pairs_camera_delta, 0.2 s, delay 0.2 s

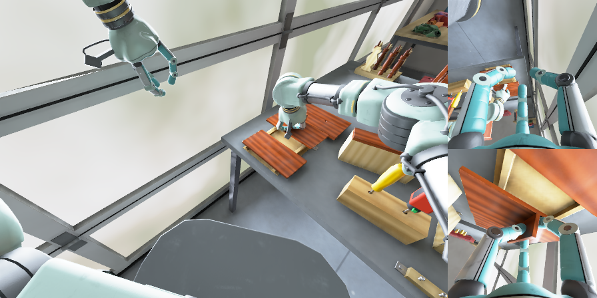R 279 -91 715, 40 32 86, -64 -56 52, 22, tips 0 -1 143, 23 18 145, -21 17 146. L -155 -163 455, 21 47 86, -86 -33 38, 30, tips 0 23 147, 19 -11 146, -20 -11 146. Base. Head 13 47. Camera 1322, 0 -68 -74

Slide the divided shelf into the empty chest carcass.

R: position x=-8 y=-39 z=-93 rotation rx=+0.0 ry=+0.1 rz=+0.0 grip=+3 thumb thumb_x=+0 thumb_y=+17 thumb_z=-12 index index_x=+1 index_y=-15 index_z=-2 middle middle_x=+1 middle_y=-17 middle_z=-4 | L: position x=+0 y=+0 z=-1 grip=+1 thumb thumb_x=+0 thumb_y=+0 thumb_z=+0 index index_x=+0 index_y=+0 index_z=+0 middle middle_x=+0 middle_y=+0 middle_z=+0 | base forward=+0 left=+0 turn_left=+0.0
